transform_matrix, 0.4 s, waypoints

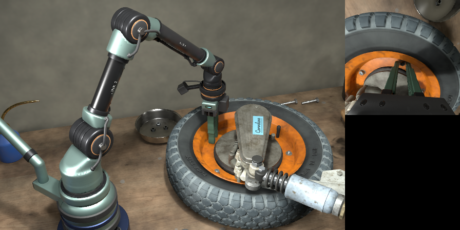R 401 -98 91, 0 0 -100, 96 28 0, 19. Camera -546 -686 971, 64 49 -58, 58 -82 -6
matrix: -0.276 0.961 0.002 0.401 0.961 0.276 -0.001 -0.098 -0.001 0.002 -1.000 0.091; gripper: 0.019

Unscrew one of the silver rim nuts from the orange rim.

matrix: 0.372 0.928 0.002 0.399 0.928 -0.372 -0.001 -0.099 0.000 0.002 -1.000 0.091
